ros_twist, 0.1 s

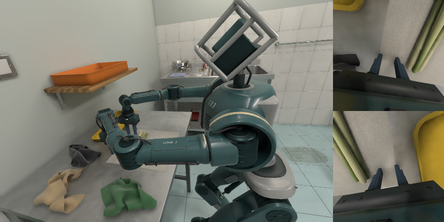R 582 -91 834, 1 1 -100, 100 -1 1, 34. L 582 83 833, 0 0 -100, -100 1 0, 34. Base. Camera 121 606 1330, 28 -86 -42, -96 -26 -10

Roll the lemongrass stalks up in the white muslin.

right_twist: {linear: {x: 0.000, y: 0.000, z: -0.008}, angular: {x: 0.00, y: 0.00, z: 0.00}}
right_gripper: {position: 0.034}
left_twist: {linear: {x: -0.001, y: 0.000, z: -0.010}, angular: {x: 0.00, y: 0.00, z: 0.00}}
left_gripper: {position: 0.035}
cmd_vel: {linear: {x: 0.000, y: 0.000}, angular: {z: 0.00}}
